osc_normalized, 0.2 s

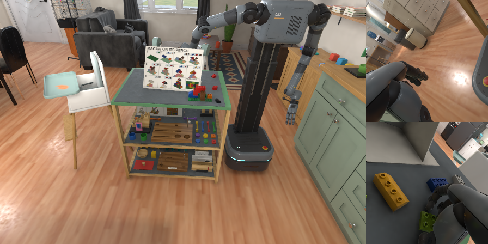R -184 -704 807, 0 0 -100, 43 -91 0, 25, tips 17 17 107, 27 75 108, 6 44 75, -13 40 66. L 112 261 535, 19 14 -97, -85 52 -9, 96, tips 17 13 122, 29 -106 123, 6 -107 125, -18 -107 121. Base. Camera 1531 -633 1520, -81 1 -59, -1 100 2

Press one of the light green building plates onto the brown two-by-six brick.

[0.000, 0.000, 0.000, 0.000, 0.000, 0.000, 0.51, 0.000, 0.016, 0.000, 0.001, -0.013, 0.008, 0.000, 0.000, 0.000, 0.000, 0.000, 0.000, 0.000, 0.000, 0.000, 0.000, 0.000, 0.000, -1.00, 0.000, 0.000, 0.000, 0.000, 0.000, 0.000, 0.000, 0.000, 0.000, 0.000, 0.000, 0.000, 0.000, 0.000, 0.000]
